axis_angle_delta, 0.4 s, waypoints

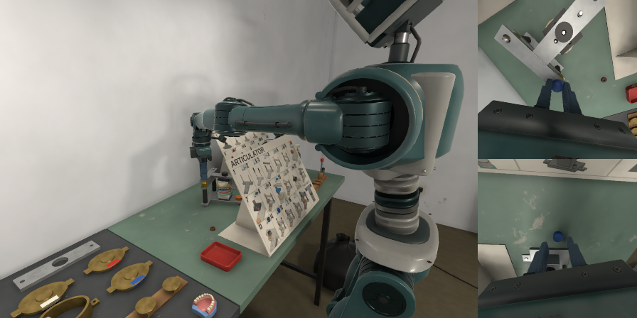R 466 -373 43, -13 -4 -99, 27 -96 0, 35. L 606 37 131, -1 1 -100, -79 61 1, 21. Base. Camera -37 729 510, 54 -78 -32, -82 -57 -1

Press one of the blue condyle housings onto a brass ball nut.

right position: 0.0 0.0 0.0
left position: 0.0 0.0 -0.3; rotation: -1.00 0.05 0.02 0.5; gripper: 3.2
base: 0.0 0.0 0.0
